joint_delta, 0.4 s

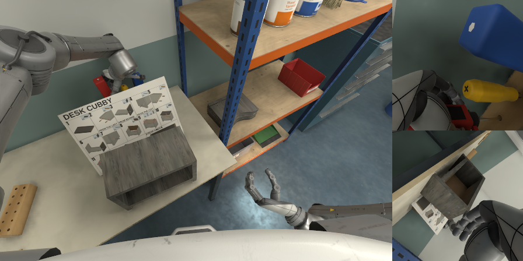R joints 11 67 -88 100 -125 -68 65, 334 -250 953, 98 10 17, -10 100 0, 46, tips 14 20 134, 25 82 135, 7 82 135, -12 82 131. L joints 82 31 -112 43 -112 66 -120, 767 335 974, -27 47 -84, -90 -44 4, 35, tips 14 -24 134, 26 -76 136, 5 -76 135, -12 -75 132. Torso joints 887. Base. Head -5 56. Camera 127 -8 1574, 55 -5 -83, -9 -100 0

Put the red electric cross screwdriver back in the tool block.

R500500500500500501500501t500500500m500500500r500500500 L480479501465496487495485t507450477i496528490m500514495r501509498 B500500500
